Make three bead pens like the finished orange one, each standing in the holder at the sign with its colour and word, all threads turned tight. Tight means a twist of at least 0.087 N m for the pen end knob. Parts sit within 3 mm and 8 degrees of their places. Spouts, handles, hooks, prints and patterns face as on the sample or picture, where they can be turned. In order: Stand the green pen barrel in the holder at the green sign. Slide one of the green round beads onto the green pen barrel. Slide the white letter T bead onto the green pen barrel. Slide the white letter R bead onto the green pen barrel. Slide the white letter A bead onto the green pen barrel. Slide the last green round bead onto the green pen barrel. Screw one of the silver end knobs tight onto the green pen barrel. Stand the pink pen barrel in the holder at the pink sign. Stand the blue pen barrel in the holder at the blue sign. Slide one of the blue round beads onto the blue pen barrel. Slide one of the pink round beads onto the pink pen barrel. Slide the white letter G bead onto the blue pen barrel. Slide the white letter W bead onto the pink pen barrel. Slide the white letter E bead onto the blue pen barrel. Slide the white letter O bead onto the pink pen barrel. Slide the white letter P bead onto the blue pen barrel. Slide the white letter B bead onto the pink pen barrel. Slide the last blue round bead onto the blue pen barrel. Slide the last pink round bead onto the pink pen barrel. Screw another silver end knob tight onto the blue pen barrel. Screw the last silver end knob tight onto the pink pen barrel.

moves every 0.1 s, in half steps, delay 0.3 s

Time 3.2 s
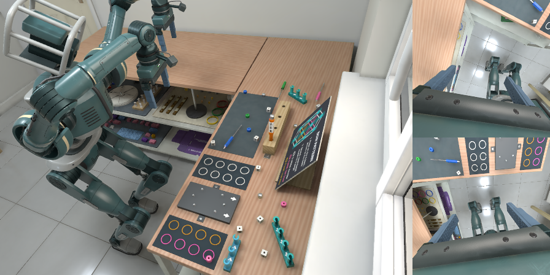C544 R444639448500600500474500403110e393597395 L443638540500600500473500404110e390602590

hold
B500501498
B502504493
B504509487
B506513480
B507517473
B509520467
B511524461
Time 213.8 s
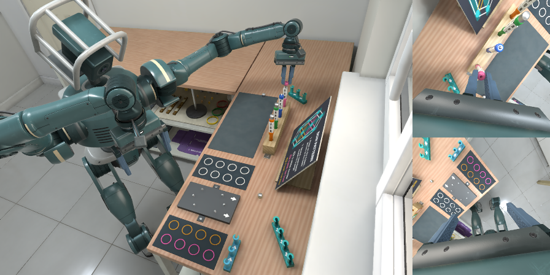C544 R445639376500600500420500440110e371597366 L561679503490596475401490503017e497645539

hold
hold
L496510498510500489500
L494518495518502482513
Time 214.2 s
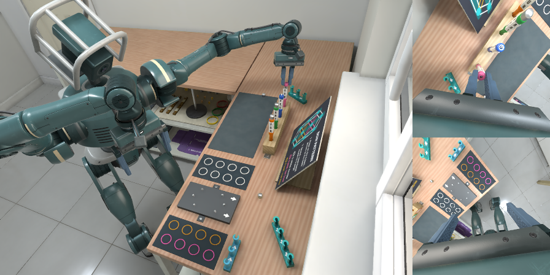C544 R445639376500600500420500440110e371597366 L561680503491597477400492503017e496645540

L495512497514502487500
hold
hold
L500500500500500500500
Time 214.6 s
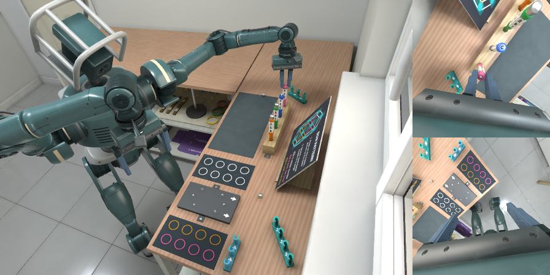C544 R445639376500600500420500440110e371597366 L560682503500599485400500503027e494644542

hold
hold
hold
L498484487500494500500
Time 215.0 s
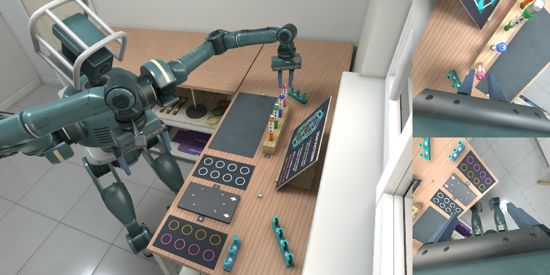C544 R445639376500600500420500440110e371597366 L560683503500599485400500503030e494644542

L496466473500486500500
L492454446503474499500
L490454425504464500500
L488456410502458501500
L485462407502456501500
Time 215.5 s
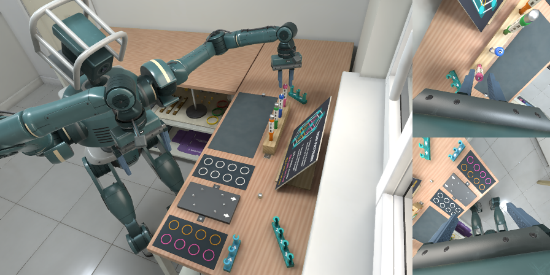C544 R445639377500600500420500440110e371597366 L559678499501599486400500495030e496644540

L480474404504454502500
L476488404504454502500
L474502403502454501500
L471514404502454501500
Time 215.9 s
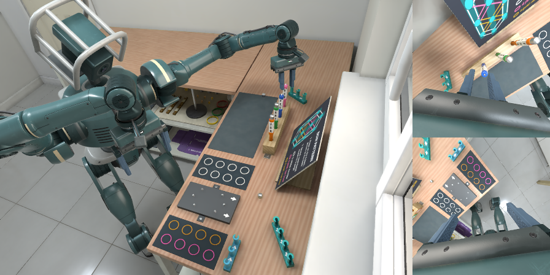C544 R445639377500600500420500440110e371597366 L556669480504599489406500465030e504646530

L469526405502454501500
L467536408501456503500e525506448
L464542409501458503500e522506448
L463546411501458503500
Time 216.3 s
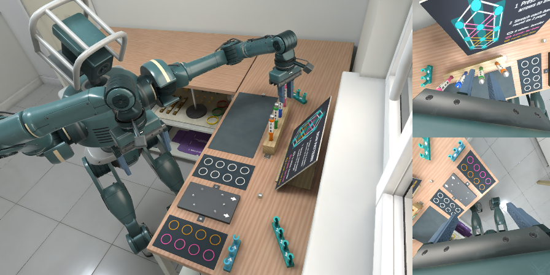C544 R445639377500600500420500440110e371597366 L550670459507600493423500436030e511648518

L464546414501456503500
L462548417501456503500
L461550419501456503500
L460550421501456503500
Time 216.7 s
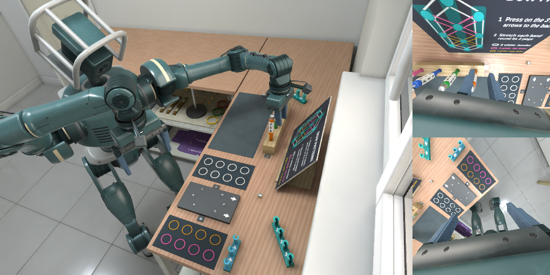C544 R445639376500600500420500440110e371597365 L542679440506600496447500415030e515651506

L459552422499454502500e506520437
L460554425499452502500e502520440
L459552427498452504500e499520436
L456554428498454504500
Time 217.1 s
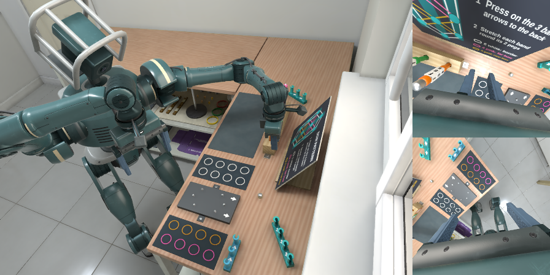C544 R445639376500600500420500440110e371597366 L534690422505600499478500402030e517655492

L458554429498454504500
L462550435498456504500
L470538449499466502500
L479526467500478500500
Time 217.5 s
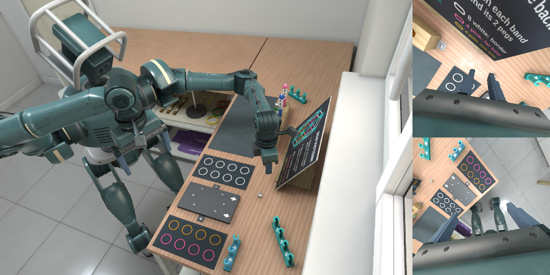C544 R445639376500600500420500440110e371597366 L525702406502600500513500401030e517661478

L489514483500488500500
hold
hold
L500498500
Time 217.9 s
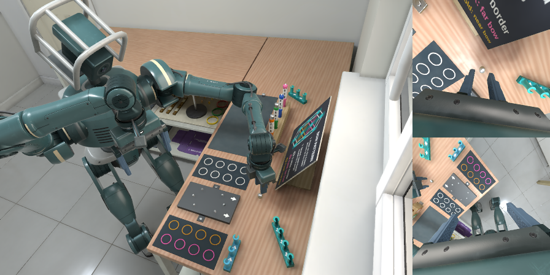C544 R445639376500600500420500440110e371597366 L519709396500600500535500406030e515664470

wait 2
L500522500
L500542500497500501500
L500546500
L502536501
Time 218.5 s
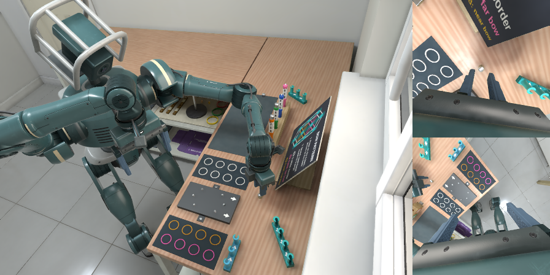C544 R445639377500600500420500440110e371597366 L519709396500600500535500406030e515665470

L500522500
hold
hold
L500500500500500500470
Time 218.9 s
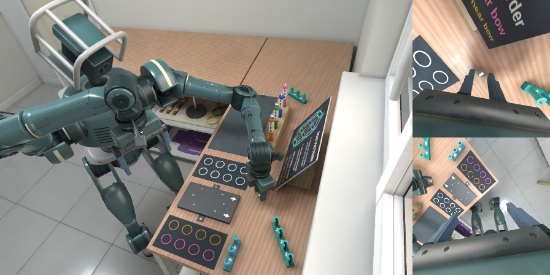C544 R445639376500600500420500440110e371597366 L519718396500600499536499407030e514668471

hold
hold
hold
hold
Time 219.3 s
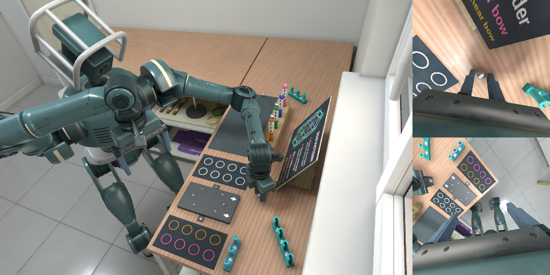C544 R445639376500600500420500440110e371597366 L519719396500600499536499407019e514668471

hold
L500478504500496500500
L502454513500492500500
L505430530500484500500e512468524
L507420547502474501500e514462539
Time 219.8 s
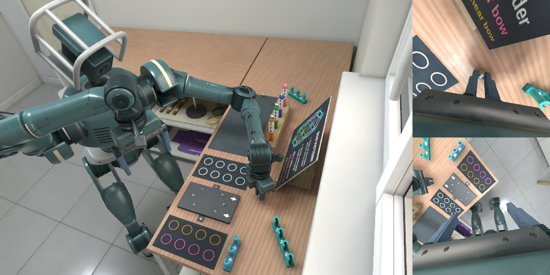C544 R445639376500600500420500440110e371597366 L519718396500600499536499407015e514668471

L510414559502468501500
L511412562500466500500
L511414565500464500500
L512420567502464501500e505456555
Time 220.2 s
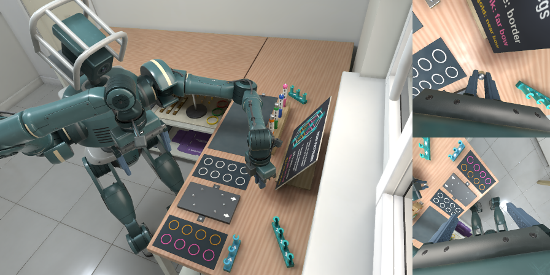C544 R445639377500600500420500440110e371597366 L520703403500600499549499413015e517661479

L518426575502462501500
L522434579502460501500
L526446584500460500500
L532456586500460500500
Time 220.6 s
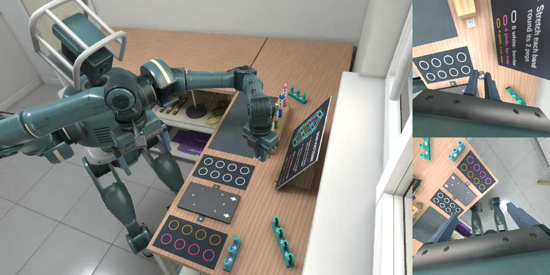C544 R445639376500600500420500440110e371597366 L522687416500600499568499427015e518655488

L536466591500458500500
L540476593502460501500
L541484594502460501500
L542492596502460501500
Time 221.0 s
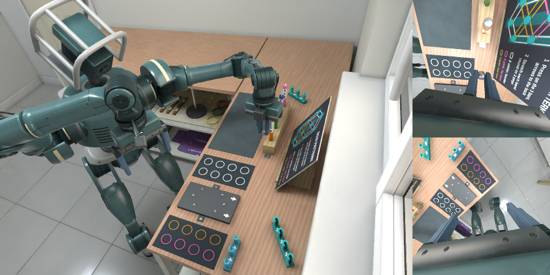C544 R445639377500600500420500440110e371597365 L529674436500600499589499454015e515649506

L543498595501460498500
L545498596501460498500
L541500594500458500500
L540504593500458500500
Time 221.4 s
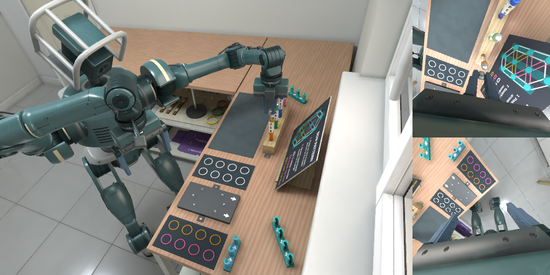C544 R445639376500600501420500440110e371597365 L537671454500600500598500478015e511648517

L536510591501458498500
L531516584501458498500
L520516565500466500500
L514512543500478500500
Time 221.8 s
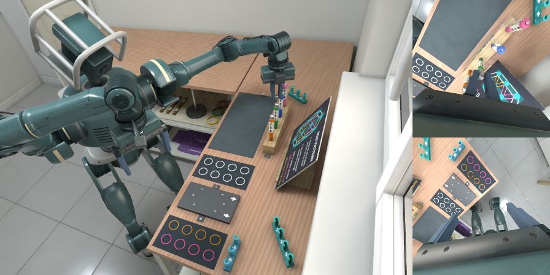C544 R445639376500600500420500440110e371597366 L547672477500600500599500514015e503646533

L507506522500488500500
hold
L500500500
hold
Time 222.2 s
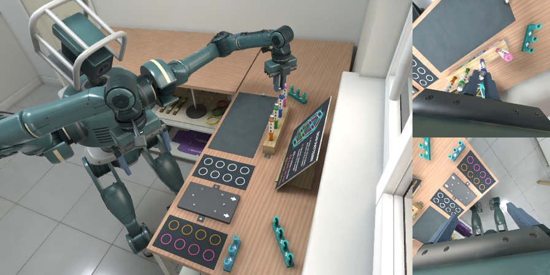C544 R445639377500600500420500440110e371597366 L551674489500600500594500535015e498644538

hold
L502502496
L505504491
L507504490
L506504492
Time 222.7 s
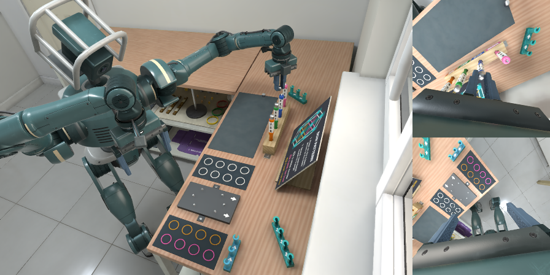C544 R445639377500600500420500440110e371597366 L551675489500600500593500536015e499644537

L506504492
L505504491
L503506495
L501508498
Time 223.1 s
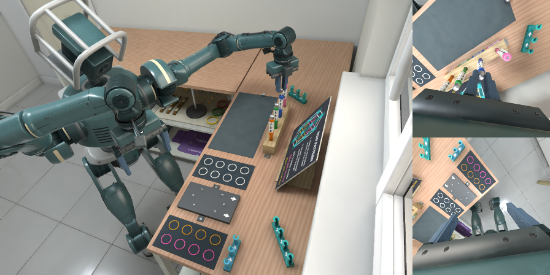C544 R445639377500600500420500440110e371597366 L553676488500600500593500536015e500645536

L500508500
L500508500
L500508500
L500506500
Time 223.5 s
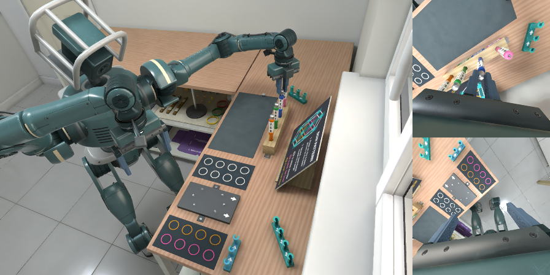C544 R445639377500600500420500440110e371597366 L553677487500600500593500536015e500645535

L500506500
L500506500
L502506501
L502508501
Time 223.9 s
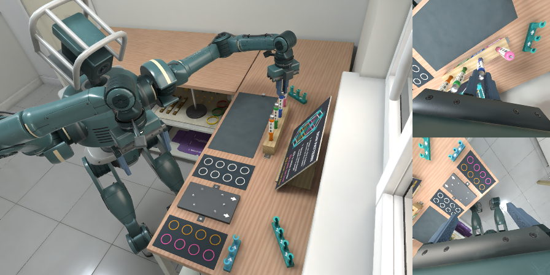C544 R445639376500600500420500440110e371597366 L553679487500600500593500536015e500645536

L502500501
hold
hold
hold
hold
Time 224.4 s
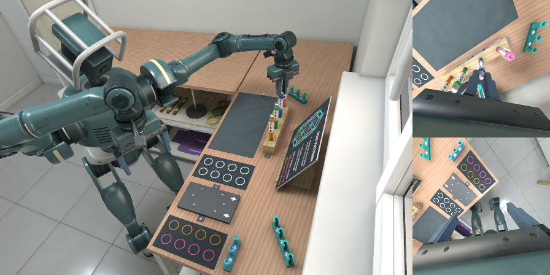C544 R445639376500600500420500440110e371597365 L553679487499600499593501536015e500645536

hold
L502500501501550498500
L500500500500598496500
L498502499500614496500
L500502500501616498500
L500502500501618498500
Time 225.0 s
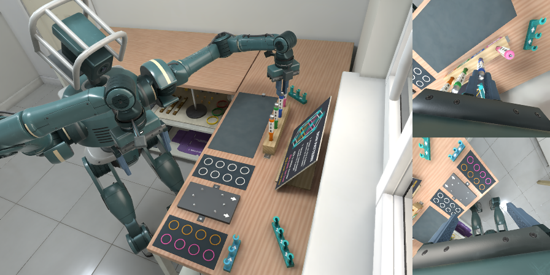C544 R445639376500600500420500440110e371597366 L553679487500600499599500512015e500644536

L500502500500618500500
L500502500500618500500
L501502498500618500500
L501502498500616500500
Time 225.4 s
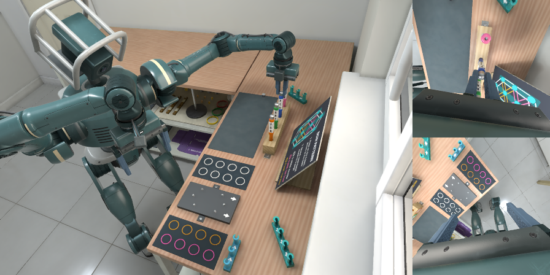C544 R445639376500600500420500440110e371597366 L552679487501600499573499432015e499644537

L500502500500618500500
L500502500500618500500e502506501
L500502500500618500500
L500502500500618500500
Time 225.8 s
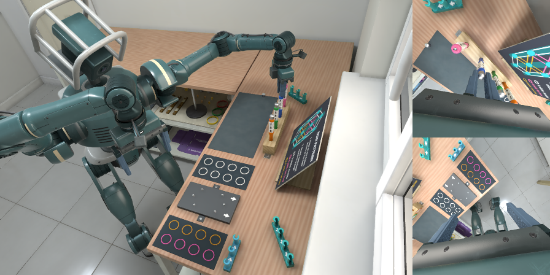C544 R445639377500600500420500440110e371597366 L552679486501600499495499400015e499644537

L500502500500618500500
L500502500500616500500
L500502500500618500500
L500502500500616500500
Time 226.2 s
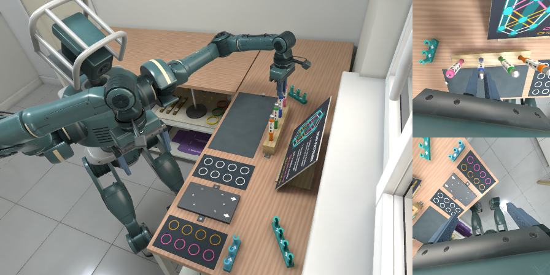C544 R445639376500600500420500440110e371597365 L552679486500600498420499440015e499644537

L500502500500618500500
L500502500500618500500
L500502500500618500500
L500502500502618501500e506508497
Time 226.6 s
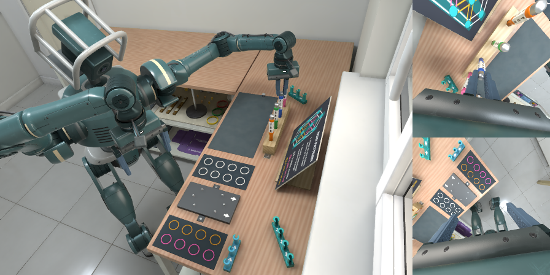C544 R445639376500600500420500440110e371597365 L552679486500600499402500522015e500644536

L500502500500618500500
L500502500500618500500
L500502500500616500500
L500502500500604500500
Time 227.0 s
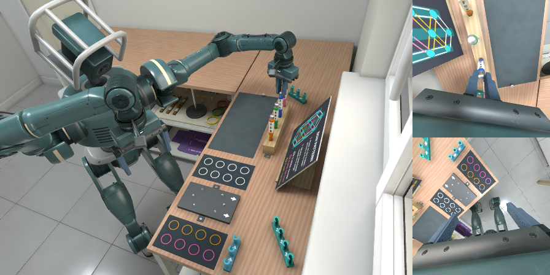C544 R445639376500600500420500440110e371597366 L552679486499600500454500589015e500645536

L502502501500588500500
L502502501500568500500
L500502500500544500510
L500502500501522498500
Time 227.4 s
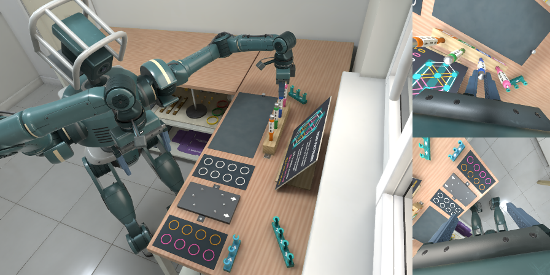C544 R445639376500600500420500440110e371597366 L552679486500600500525500597015e500645536

hold
hold
L500498500500492500500
L500498500500454500500
